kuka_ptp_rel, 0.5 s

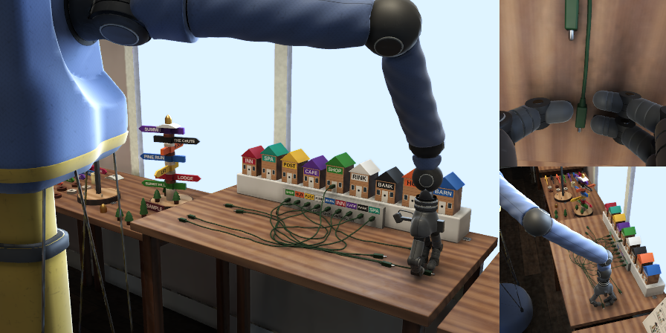R joints 58 88 -102 80 -47 4 105, 405 -918 7, -1 -3 -100, 93 -36 0, 20, tips 0 -22 159, 15 20 160, -15 20 160. Torso joints 888. Base. Camera -1039 -843 649, 93 27 -25, 28 -96 0

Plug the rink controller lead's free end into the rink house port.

PTP_REL {A1 -0.44, A2 -0.39, A3 -0.17, A4 -0.37, A5 0.59, A6 0.13, A7 0.13}
GRIP(18.3)
SET_thumb({thumb_x 0.0, thumb_y 1.6, thumb_z -0.2})
SET_index({index_x 0.0, index_y -0.8, index_z 0.6})
SET_middle({middle_x 0.0, middle_y -1.9, middle_z 0.0})
